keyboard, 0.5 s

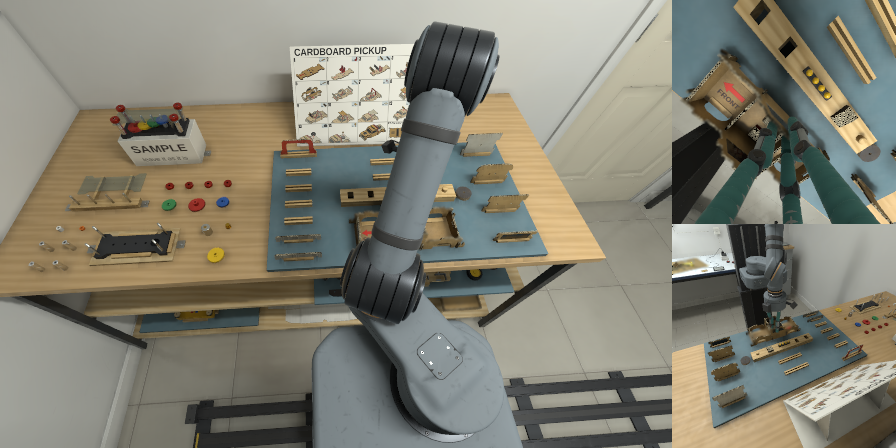R 193 684 503, 0 100 0, -7 0 100, 20. Base. Camera 775, 0 84 54, 100 0 0

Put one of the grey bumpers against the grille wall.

> a3 r30 z8
